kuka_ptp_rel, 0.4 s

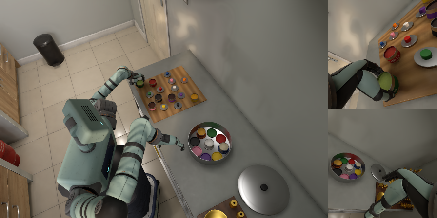R joints 143 46 -88 108 -110 97 -117, 404 21 367, 0 0 -100, 100 0 0, 81, tips 13 -10 103, 18 89 104, 3 90 105. L joints -34 28 66 114 77 -89 33, 116 662 40, 0 -1 -100, -65 -76 0, 46, tips 13 -10 104, 18 -68 105, 3 -69 105. Torso joints 228. Base. Camera 489 -365 1232, -12 55 -82, 99 8 -9

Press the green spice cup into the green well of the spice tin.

R: PTP_REL {A1 0.26, A2 0.11, A3 0.07, A4 -0.10, A5 0.12, A6 0.18, A7 -0.24}
L: PTP_REL {A1 -0.20, A2 0.81, A3 1.26, A4 0.63, A5 1.62, A6 -1.84, A7 1.24}
L: GRIP(30.8)
L: SET_thumb({thumb_x -0.9, thumb_y -1.9, thumb_z -0.2})
L: SET_index({index_x 0.1, index_y 2.8, index_z -0.2})
L: SET_middle({middle_x 0.0, middle_y 3.6, middle_z -0.6})
SET_torso({t1 -1.5})
